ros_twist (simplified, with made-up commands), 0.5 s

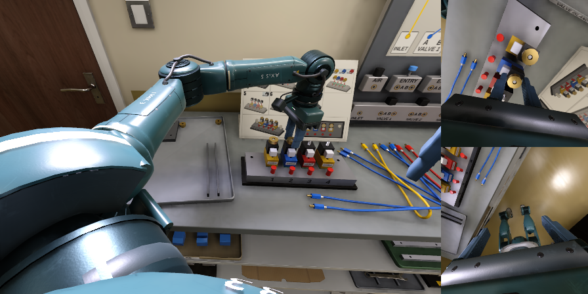R 349 -51 1206, 0 0 -100, 0 -100 0, 110. L 548 227 1018, 0 1 -100, 53 85 1, 33. Base. Head 46 40. Camera 89 61 1358, 54 55 -64, 72 -70 0

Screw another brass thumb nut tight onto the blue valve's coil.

right_twist: {linear: {x: 0.000, y: 0.000, z: 0.000}, angular: {x: 0.00, y: 0.00, z: 0.00}}
right_gripper: {position: 0.110}
left_twist: {linear: {x: 0.000, y: 0.000, z: 0.000}, angular: {x: 0.00, y: 0.00, z: 2.14}}
left_gripper: {position: 0.033}
cmd_vel: {linear: {x: 0.000, y: 0.000}, angular: {z: 0.000}}
head: {pan: 0.00, tilt: 0.00}
